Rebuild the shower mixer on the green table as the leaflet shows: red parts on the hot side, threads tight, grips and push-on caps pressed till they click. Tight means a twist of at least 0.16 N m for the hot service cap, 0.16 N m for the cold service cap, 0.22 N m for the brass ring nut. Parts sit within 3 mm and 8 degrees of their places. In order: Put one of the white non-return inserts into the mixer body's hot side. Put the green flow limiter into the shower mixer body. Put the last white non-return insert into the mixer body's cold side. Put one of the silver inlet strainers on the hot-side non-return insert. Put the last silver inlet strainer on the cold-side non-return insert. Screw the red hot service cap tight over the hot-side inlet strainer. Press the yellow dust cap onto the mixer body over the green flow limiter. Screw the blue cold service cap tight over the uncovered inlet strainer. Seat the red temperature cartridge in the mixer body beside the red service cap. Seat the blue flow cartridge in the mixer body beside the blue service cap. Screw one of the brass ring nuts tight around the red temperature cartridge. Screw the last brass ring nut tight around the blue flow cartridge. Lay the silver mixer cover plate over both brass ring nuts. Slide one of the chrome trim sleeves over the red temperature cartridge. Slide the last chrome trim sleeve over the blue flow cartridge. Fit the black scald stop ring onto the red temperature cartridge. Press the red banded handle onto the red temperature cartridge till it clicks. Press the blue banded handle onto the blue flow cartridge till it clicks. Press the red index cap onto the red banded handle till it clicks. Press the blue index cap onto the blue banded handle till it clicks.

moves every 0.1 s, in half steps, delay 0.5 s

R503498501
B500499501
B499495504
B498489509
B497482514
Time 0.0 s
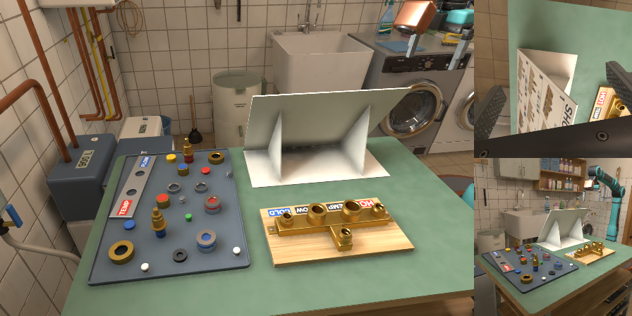C535 R627564450500600500547500412110

B497476518
B496471522
B496466527
B495460531
B494455535
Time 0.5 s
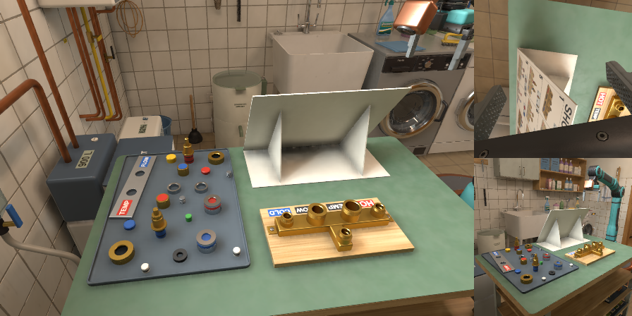C535 R627564451500600500548500413110

B494450538
B494446542
B493441545
B493438549
B493434551
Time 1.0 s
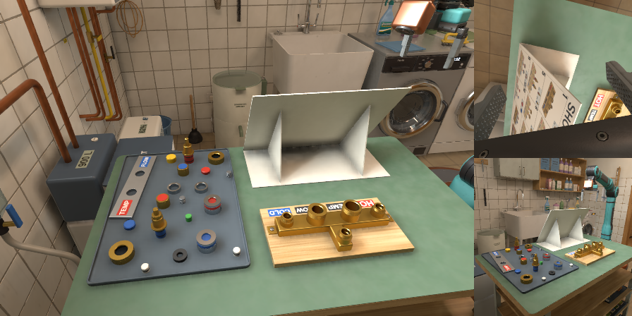C535 R624564453500600500556500417110

B493431553
B492428555
B492426558
B492424559
B492423560
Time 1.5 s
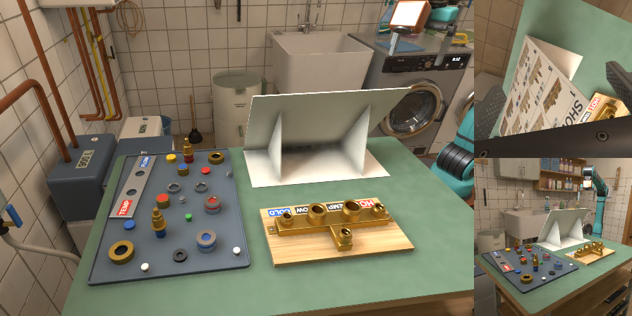C535 R620564457500600500567500426110

B492422561
B492422561
B492421561
B492422561
B492423560
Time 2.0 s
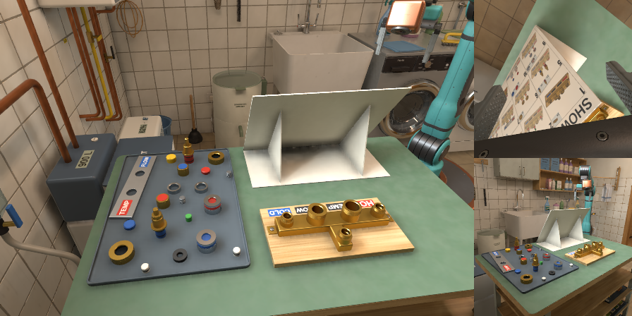C535 R612564462500600500582500442110

B492424559
B493426557
B493428556
B493431553
B492434551
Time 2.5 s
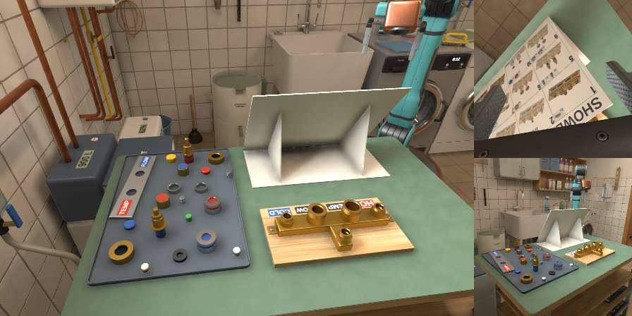C535 R604564464500600500592500462110

B493437549
B493441546
B494445542
B494450539
B494455535
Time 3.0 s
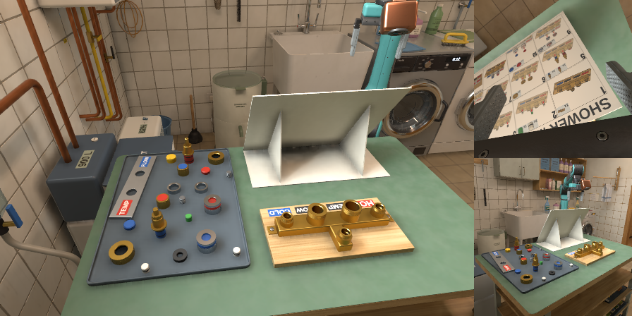C535 R596564465500600500598500479110

B495460531
B496465527
B496471523
B496477519
B497483514
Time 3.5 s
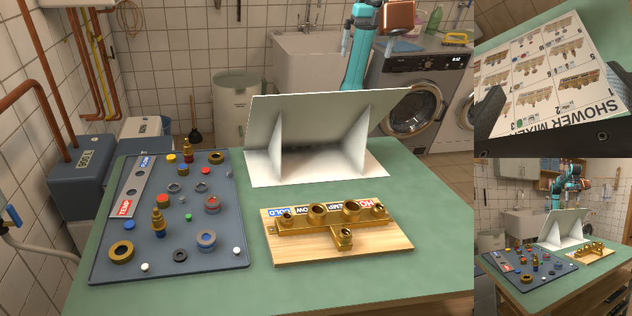C535 R589564464500600500600500496110

B498488509
B499494504
hold
hold
hold
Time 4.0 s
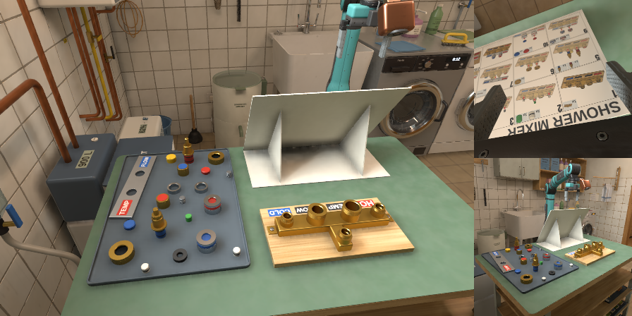C535 R586564463500600500600500504110

hold
B500499500
B502494501
B506486502
B510477503
